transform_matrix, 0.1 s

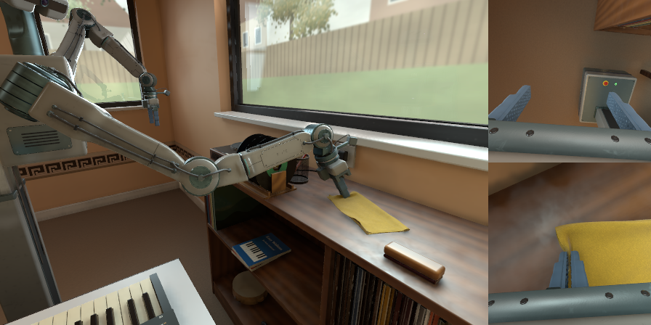R 805 -525 16, 38 -25 -89, -39 -92 9, 4. L 450 379 181, 0 0 -100, 0 -100 0, 110. Camera 165 -982 355, 49 82 -30, 85 -53 -3
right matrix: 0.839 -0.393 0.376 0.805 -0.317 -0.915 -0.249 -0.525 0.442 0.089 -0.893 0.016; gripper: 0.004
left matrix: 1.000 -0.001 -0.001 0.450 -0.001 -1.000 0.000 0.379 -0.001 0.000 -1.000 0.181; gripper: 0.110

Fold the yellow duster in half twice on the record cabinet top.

right matrix: 0.839 -0.393 0.376 0.804 -0.325 -0.917 -0.233 -0.531 0.436 0.074 -0.897 0.023; gripper: 0.003
left matrix: 1.000 -0.001 0.000 0.450 -0.001 -1.000 0.001 0.379 0.000 -0.001 -1.000 0.181
